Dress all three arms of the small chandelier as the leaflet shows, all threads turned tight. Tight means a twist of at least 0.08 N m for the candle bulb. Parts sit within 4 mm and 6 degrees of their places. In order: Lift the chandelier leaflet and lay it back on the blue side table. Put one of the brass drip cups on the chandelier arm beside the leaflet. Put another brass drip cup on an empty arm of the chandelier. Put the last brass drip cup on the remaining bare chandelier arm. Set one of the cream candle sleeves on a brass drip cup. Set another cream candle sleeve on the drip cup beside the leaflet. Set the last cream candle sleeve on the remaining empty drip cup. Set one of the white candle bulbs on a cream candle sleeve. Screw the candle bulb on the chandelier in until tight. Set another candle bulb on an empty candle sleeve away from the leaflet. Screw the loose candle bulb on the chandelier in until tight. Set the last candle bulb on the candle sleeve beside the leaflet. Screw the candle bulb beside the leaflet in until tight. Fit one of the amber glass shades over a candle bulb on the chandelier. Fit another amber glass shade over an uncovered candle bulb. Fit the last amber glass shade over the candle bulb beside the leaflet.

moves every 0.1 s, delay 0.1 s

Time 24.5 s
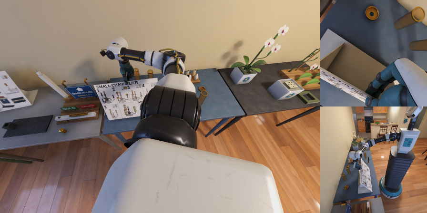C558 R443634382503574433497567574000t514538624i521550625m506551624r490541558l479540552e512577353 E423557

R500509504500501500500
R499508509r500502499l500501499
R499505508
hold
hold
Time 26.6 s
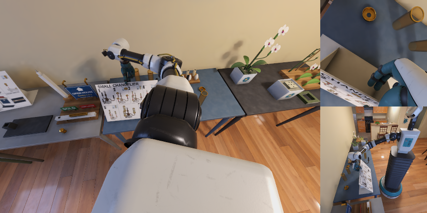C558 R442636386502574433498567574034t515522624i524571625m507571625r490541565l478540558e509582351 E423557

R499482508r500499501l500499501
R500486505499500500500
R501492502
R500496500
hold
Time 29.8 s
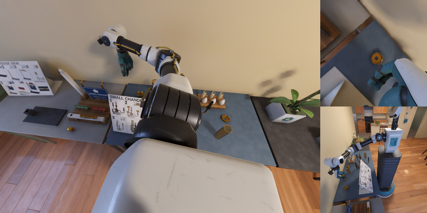C558 R442622389502573432498568573034t515522624i524571625m507571625r490540566l478539559e506576353 E423557

B500490509
hold
hold
hold
hold
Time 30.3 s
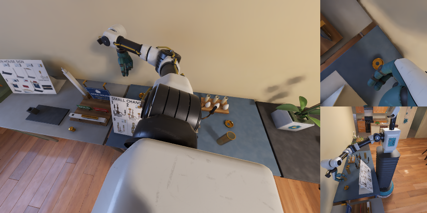C558 R442621389502574432498568574034t515522624i524571625m507571625r490540566l478539559e507576353 E423557

hold
hold
hold
hold
hold
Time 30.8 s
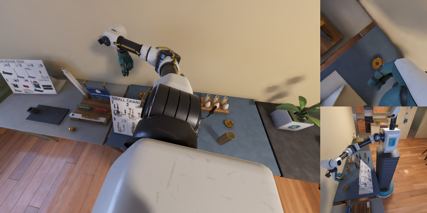C558 R442622390502573432498568573034t515522624i524571625m507571625r490540566l478539559e506576353 E423557

hold
E499500
E489500
E473500
E463500
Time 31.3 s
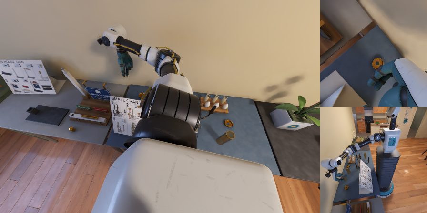C558 R440622389503574432497568573034t515522624i524571625m507571625r490540566l478539559e505576354 E422557

E468500
hold
hold
hold
hold
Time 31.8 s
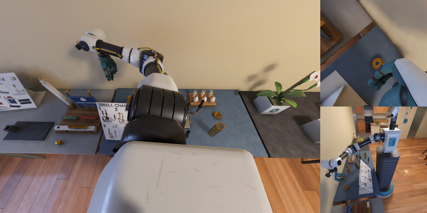C558 R419622380512574433487568572034t515522624i524571625m507571625r490540566l478539559e488576354 E414557

hold
hold
R502507500503496501500t500497500i500504500m500504500
R504517503506492501500t500485500i500516500m500516500
R507529507511487503500t500484500i500516500m500516500
R508539509514482505500
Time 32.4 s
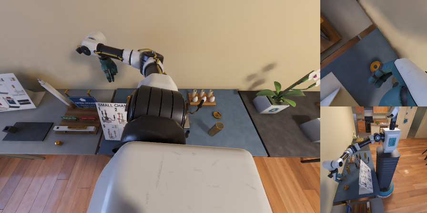C558 R420627381516577439480563575053t515513625i524581626m507582625r490540566l478539559e489577353 E414557

R510545510516479507500
R511548511516479508500
R511548512516479510500
R511548511515478511500
R512548511514478512500
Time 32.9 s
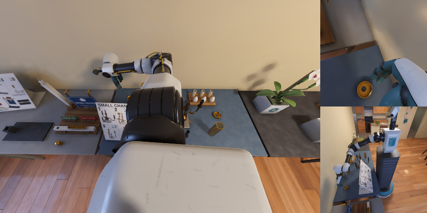C558 R425656390521594475440533573068t515505624i524588625m507588625r490540566l478539559e503580352 E414557

R512549512513479513500
R512548512511480514500
R511545511510481514500
R509536509508484512500
R506524506505489508500
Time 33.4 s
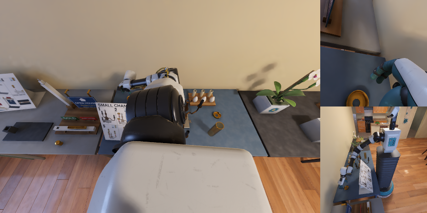C558 R430679396505600497415506551068t515505624i524588625m507588625r490540566l478539559e509592345 E414557

R502511503503495504500
hold
R500498498500500501500
hold
hold
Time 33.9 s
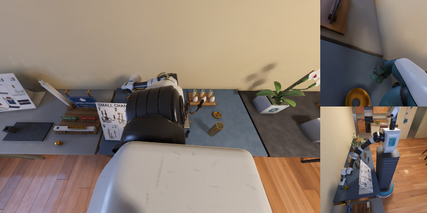C558 R431684398500600500411500545068t515505624i524588625m507588625r490540566l478539559e508597342 E414557

hold
hold
R499498498
hold
R499498498
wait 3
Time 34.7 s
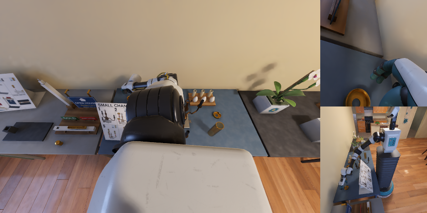C558 R431684398500600500411500545068t515505624i524588625m507588625r490540566l478539559e508597342 E414557

R501505498
R501513498
R501521498
R501524498
R500521498
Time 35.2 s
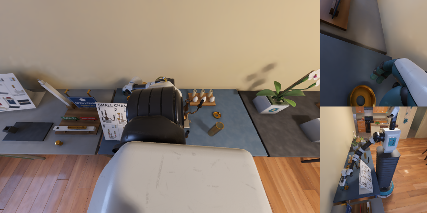C558 R432691398500600500411500545068t515505624i524588625m507588625r490540566l478539559e504601339 E414557

R500515498
R500506498
hold
R500498498
hold
